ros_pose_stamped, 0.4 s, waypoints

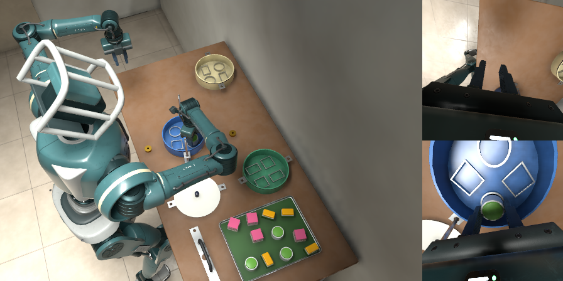R 424 9 53, 0 0 -100, 86 51 0, 43. L 363 398 227, 0 0 -100, 94 -34 0, 28. Base. Camera -53 -742 1435, 32 42 -85, 78 -62 -1
right_pose: {position: {x: 0.4242, y: 0.0093, z: 0.0533}, orientation: {x: 0.495, y: 0.869, z: 0.001, w: 0.001}}
right_gripper: {position: 0.0431}
left_pose: {position: {x: 0.3635, y: 0.3984, z: 0.2269}, orientation: {x: -0.820, y: -0.573, z: 0.002, w: 0.000}}
left_gripper: {position: 0.0281}
base: {forward: 0.0000, left: 0.0000, turn_left: 0.000}

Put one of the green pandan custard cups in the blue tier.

right_pose: {position: {x: 0.4239, y: 0.0074, z: 0.0450}, orientation: {x: 0.495, y: 0.869, z: 0.001, w: 0.001}}
right_gripper: {position: 0.0412}
